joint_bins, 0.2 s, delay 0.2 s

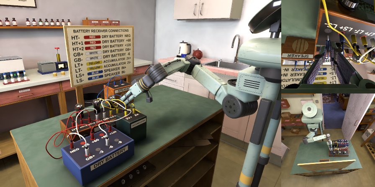R joints 20 109 -76 123 66 -93 91, 669 308 121, 72 16 -68, -21 98 0, 10. Torso joints 604. Base. Camera -23 864 482, 68 -65 -35, -69 -73 1

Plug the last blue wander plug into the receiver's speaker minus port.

127 130 114 146 94 122 149 16 128 128 128 128
